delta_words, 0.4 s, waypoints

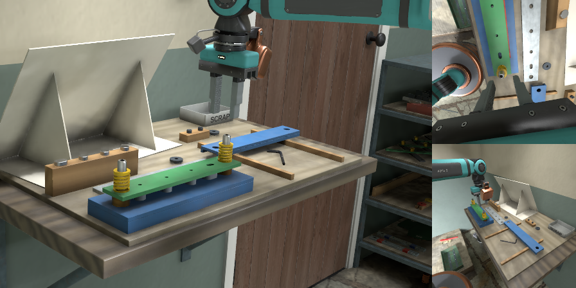R 40 319 1283, -1 100 0, -80 0 61, 37. Base. Camera 493, 2 29 96, 100 -7 0

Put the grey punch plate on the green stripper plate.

R left 119 down 57 away 20 cw 6 open 28 B500500500
